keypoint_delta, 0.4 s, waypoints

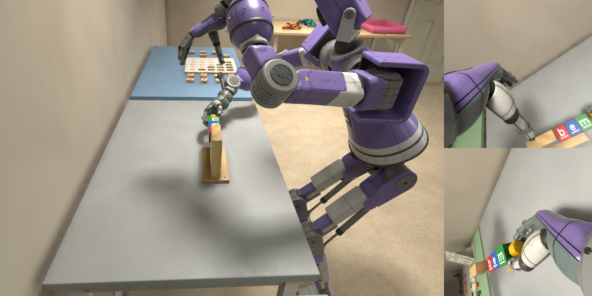R -12 543 1078, 7 0 -100, -74 67 -6, 38, tips 15 21 124, 24 74 125, 6 73 125, -10 40 66. L -49 273 930, 0 100 0, 100 0 6, 96, tips 15 12 123, 21 -106 124, 4 -106 125, -13 -107 122. Base. Camera 655, 2 53 85, 100 -4 0

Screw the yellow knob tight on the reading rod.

R501501501501535500495466500t501508500i500493500m499497500r500500499 L499500500501500500501501500 B500500500
